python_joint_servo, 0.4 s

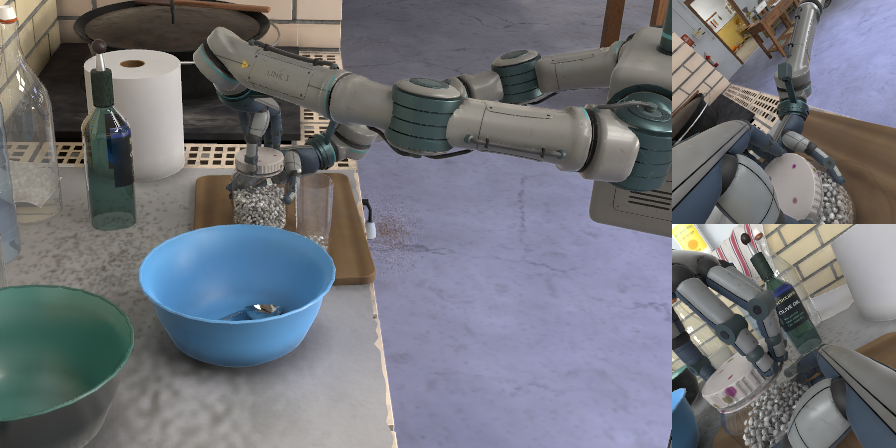R joints 71 18 90 64 -31 -12 9, 664 150 76, -10 94 -34, 99 11 0, 85, tips 16 -2 123, 21 100 120, 4 97 123, -13 96 119, -28 93 102. L joints 98 28 80 45 -17 -96 -44, 656 155 147, -1 2 -100, -7 100 2, 71, tips 16 -4 123, 21 -89 123, 4 -91 123, -12 -86 120, -28 -84 106. Torso joints 768. Camera -33 1489 792, 34 -82 -46, -92 -40 3
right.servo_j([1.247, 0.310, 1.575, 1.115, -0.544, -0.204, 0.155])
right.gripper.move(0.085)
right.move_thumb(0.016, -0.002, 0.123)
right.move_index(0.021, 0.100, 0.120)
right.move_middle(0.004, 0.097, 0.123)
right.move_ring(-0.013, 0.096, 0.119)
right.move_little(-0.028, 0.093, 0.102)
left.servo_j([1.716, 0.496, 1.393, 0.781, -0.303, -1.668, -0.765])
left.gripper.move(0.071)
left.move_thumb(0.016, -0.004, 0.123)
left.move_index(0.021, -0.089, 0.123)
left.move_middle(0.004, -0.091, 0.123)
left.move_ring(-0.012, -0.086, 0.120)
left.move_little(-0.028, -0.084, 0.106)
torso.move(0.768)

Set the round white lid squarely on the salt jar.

right.servo_j([1.250, 0.309, 1.572, 1.116, -0.544, -0.204, 0.157])
right.gripper.move(0.070)
right.move_thumb(0.019, 0.053, 0.112)
right.move_index(0.021, 0.073, 0.123)
right.move_middle(0.004, 0.079, 0.123)
right.move_ring(-0.013, 0.089, 0.120)
left.servo_j([1.706, 0.492, 1.396, 0.769, -0.299, -1.668, -0.775])
left.gripper.move(0.077)
left.move_thumb(0.016, 0.000, 0.123)
left.move_index(0.021, -0.093, 0.123)
left.move_middle(0.004, -0.096, 0.123)
left.move_ring(-0.012, -0.091, 0.120)
left.move_little(-0.028, -0.087, 0.105)
